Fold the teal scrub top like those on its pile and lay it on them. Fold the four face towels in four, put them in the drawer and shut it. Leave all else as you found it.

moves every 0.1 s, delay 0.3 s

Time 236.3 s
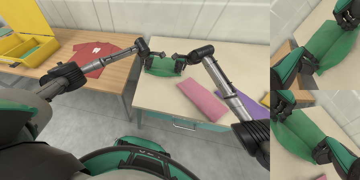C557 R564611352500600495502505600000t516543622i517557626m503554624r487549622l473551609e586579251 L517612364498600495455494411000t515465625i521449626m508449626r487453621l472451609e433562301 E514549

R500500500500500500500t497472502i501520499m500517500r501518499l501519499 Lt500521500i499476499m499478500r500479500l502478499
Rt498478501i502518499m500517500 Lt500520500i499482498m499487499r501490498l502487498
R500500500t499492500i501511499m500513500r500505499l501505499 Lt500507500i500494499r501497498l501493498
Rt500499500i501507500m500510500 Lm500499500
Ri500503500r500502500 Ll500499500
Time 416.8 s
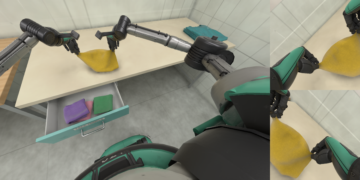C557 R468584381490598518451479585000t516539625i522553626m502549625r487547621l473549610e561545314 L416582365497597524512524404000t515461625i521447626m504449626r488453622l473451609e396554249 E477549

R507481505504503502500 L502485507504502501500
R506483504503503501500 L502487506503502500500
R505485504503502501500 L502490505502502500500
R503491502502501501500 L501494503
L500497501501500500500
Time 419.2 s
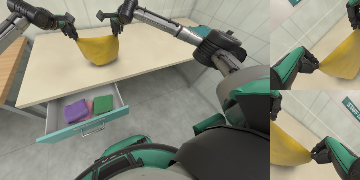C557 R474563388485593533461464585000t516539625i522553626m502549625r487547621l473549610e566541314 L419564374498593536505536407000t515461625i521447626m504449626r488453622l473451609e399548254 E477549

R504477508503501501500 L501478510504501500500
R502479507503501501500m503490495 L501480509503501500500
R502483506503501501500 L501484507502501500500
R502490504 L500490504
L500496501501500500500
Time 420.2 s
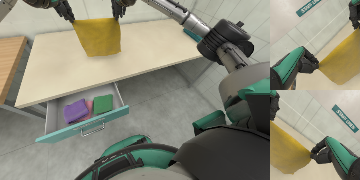C557 R476548393483590540464456582000t518539625i523553626m508550626r487547621l473549610e566535314 L420549380499590544503544410000t515460625i521447626m504449626r488453622l473451609e403542258 E477549

hold
hold
hold
hold
hold
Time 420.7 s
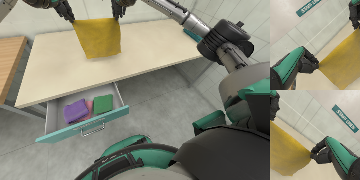C557 R476548393483590540464456582000t518539625i523553626m508550626r487547621l473549610e566535314 L420549380499590544503544410000t515460625i521447626m504449626r488453622l473451609e403542258 E477549

hold
hold
hold
hold
hold
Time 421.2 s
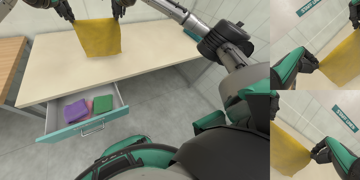C557 R476548393483590540464456582000t518539625i523553626m508550626r487547621l473549610e566535314 L420549380499590544503544410000t515460625i521447626m504449626r488453622l473451609e403542258 E477549

hold
hold
hold
hold
hold
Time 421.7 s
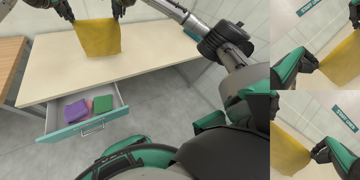C557 R476548393483590540464456582000t518539625i523553626m508550626r487547621l473549610e566535314 L420549380499590544503544410000t515460625i521447626m504449626r488453622l473451609e403542258 E477549

hold
hold
hold
hold
hold
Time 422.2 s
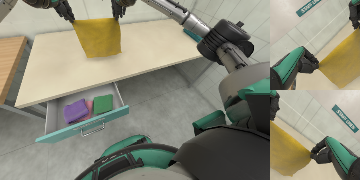C557 R476548393483590540464456582000t518539625i523553626m508550626r487547621l473549610e566535314 L420549380499590544503544410000t515460625i521447626m504449626r488453622l473451609e403542258 E477549

hold
hold
hold
hold
hold
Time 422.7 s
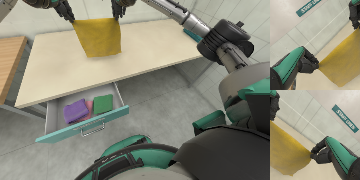C557 R476548393483590540464456582000t518539625i523553626m508550626r487547621l473549610e566535314 L420549380499590544503544410000t515460625i521447626m504449626r488453622l473451609e403542258 E477549

hold
hold
R500500499 L500500499
R500506496 L501504497
R501512493 L502509494
R501514491 L503512491
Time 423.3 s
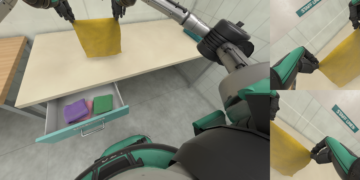C557 R476548393483590540464456582000t518539625i523553626m508550626r487547621l473549610e566535314 L420550380499590544503544410000t515460625i521447626m504449626r488453622l473451609e402542258 E477549

R501512490 L503512490e492506491
R502513488 L504513489
R503513487 L503513487
R504514485 L504514484
R504513483 L503512483
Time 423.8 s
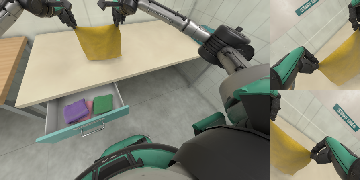C557 R477556388483590540464456582000t518539625i523553626m508550626r487547621l473549610e570539313 L421557375499590544503544410000t515460625i521447626m504449626r488453622l473451609e399546254 E477549

R504513482499500500500 L504513482
R504513481 L505514481
R505513481 L505514481499500500500
R504514481499500499500e510502496 L504514481498500500500
R504514481498500499500e509501496 L504514481
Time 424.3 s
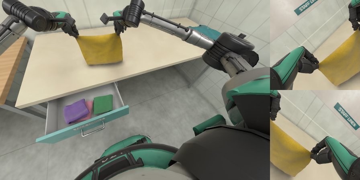C557 R479563380483590540464457583000t518539625i523553626m508550626r487547621l473549610e576542311 L423563367499590544503544410000t515460625i521447626m504449626r488453622l473451609e394552247 E477549

R504514481e509502496 L504514481498500500500
R505514480498500499500 L505514480497500500500
R505514480497499499500 L505514480
R505512481497500499500 L504512481498500499500e493502487
R504513481498500499500 L504513482497500499500
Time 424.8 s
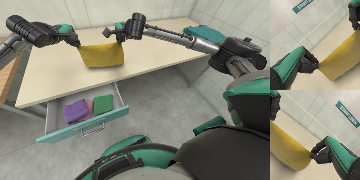C557 R481570369484591538464459584000t518539625i523553626m508550626r487547621l473549610e581543308 L426571356498591541503541409000t515461625i521447626m504449626r488453622l473451609e390556240 E477549

R504512482498500499500 L504513483497500500500
R504513484497500499500 L504513483497500500500
R503513486496500498500 L504512485496501500500
R503512486496500498500 L503512486496501500500
R503511488496500498500 L503512488496500500500
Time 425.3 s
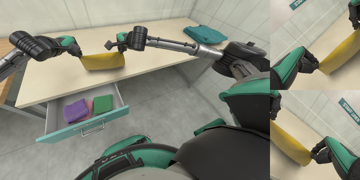C557 R484577359485593534463463585000t518539625i523553626m508550626r487547621l473549610e584546306 L428578347499593537503537407000t515461625i521447626m504449626r488453622l473451609e387559233 E477549

R502511489496500498500 L502512489495500500500
R502511491496500498500 L502510491495500500500
R502510492497500498500 L502509492496500500500
R501505495498500499500 L501505495
L500502498499500500500
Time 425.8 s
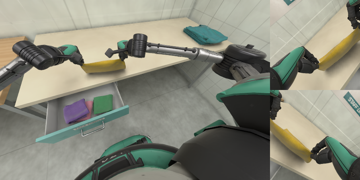C557 R485584353489596527462471588000t518539625i523553626m508550626r487547621l473549610e585547305 L429585340499596530503530405000t515461625i521447626m504449626r488453622l473451609e386560230 E477549

hold
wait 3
L500499500
L500498501
hold
hold
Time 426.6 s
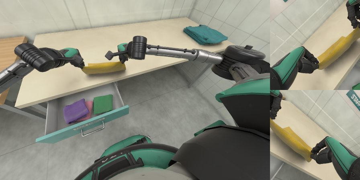C557 R485585351489596525461473588000t518539625i523553626m508550626r487547621l473549610e585547305 L430586339499596528503528404000t515461625i521447626m504449626r488453622l473451609e386560230 E477549

hold
R499502503499500500500 L499503504499500500500
R497504507498500499500 L497506508497501500500
R495506510497501498500 L496507511496501500500
R494507511496501498500 L495507512496501500500
R495508512496501499500 L495508514496501500500
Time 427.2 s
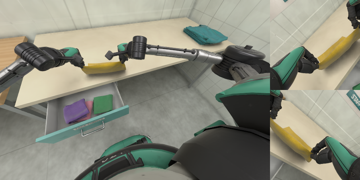C557 R485586352490596524461474588000t518539625i523553626m508550626r487547621l473549610e584548306 L429587340499596526503526404000t515461625i521447626m504449626r488453622l473451609e387560232 E477549

R495508513496501499500 L495508515496501500500
R496508514496501498500e488497506 L496508517496501500500
R496507516496501498500e488497506 L497507518496501500500
R497507517496501498500 L497508519495501500500
R497508518496501498500 L497508520495501500500
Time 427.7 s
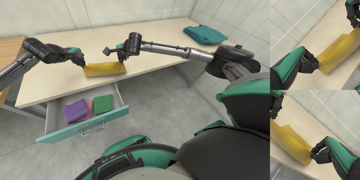C557 R482591359493598517462482591000t518539625i523553626m508550626r487547621l473549610e578548309 L427592347500598518501518402000t515461625i521447626m504449626r488453622l473451609e391559239 E477549

R497509518496501499500 L497508519496500500500e513493519
R497510517496501499500 L497509519496500500500
R497511516496500498500 L497510518496500500500
R497511515496500498500 L497511516496501500500
R498511514497500499500 L497511514497500500500
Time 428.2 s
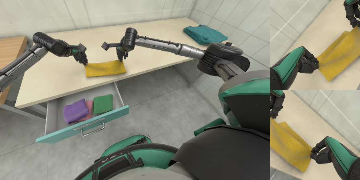C557 R481596368496600509464491593000t518539625i523553626m508550626r487547621l473549610e571549311 L425597357500600509499509400000t515461625i521447626m504449626r488453622l473451609e398557249 E477549

R498511513498500499500 L498511513498500501500
R498512511498500499500 L498511512498500501500
R498511509 L498511510498500500500
R498511508499500499500 L499510509
R499509507 L499509507499500500500
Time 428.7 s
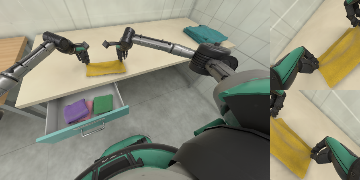C557 R479602376499600502463498593000t518539625i523553626m508550626r487547621l473549610e564550313 L424603365500600502498502400000t515461625i521447626m504449626r488453622l473451609e407556258 E477549

R499505503 L499505504
hold
hold
hold
R500501499503500502500t502535482i496478490 L501502499504500500500t505463481i498523490
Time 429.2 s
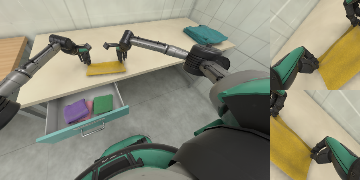C557 R479607379500600500463500593000t518539625i523553626m508550626r487547621l473549610e561552313 L423608369500600500498500400000t515461625i521447626m504449625r488453622l473451609e412555261 E477549

R500503499507500503500t500524489i497488494m497496496r499506501l499505500 L501504499509500500500t503475488i499513494m500503497r499494501l498494501
R499504498509500504500t498500497i498505498m497509499r500514501l496516501 L501504498510500500500t501499497i500495499m500489500r499485501l498487501
R498503498509500504500t497483500i499516499m498521500r500523501l499521500 L501503499509500500500t500517500i500483500m500480501r499478500l500478500
R500502499t498480500i499516499m498518500r500516500l501518499 L501502499506500500500t500520500i499482499m500484500r500484500l501485500
R500501500502500501500t499482501i500514500m499515500r501508499l502510499 Lt500518500i500485499m500488499r501492499
